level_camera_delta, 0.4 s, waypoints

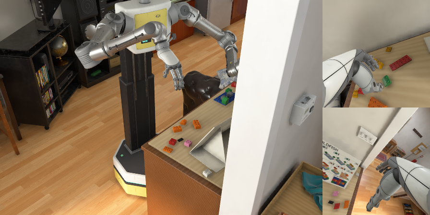R 44 731 1274, 0 100 0, 53 0 -85, 104, tips 9 -10 133, 25 112 135, 7 113 135, -11 113 131. L 567 1087 1653, -1 100 0, -96 -1 27, 48, tips 13 -19 134, 25 -83 135, 7 -83 135, -11 -44 71. Base. Camera 1187, -1 57 82, 100 2 0

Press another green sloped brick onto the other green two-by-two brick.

R500500501 L501527500500500498501t500500500i500500500m500500500r500500500
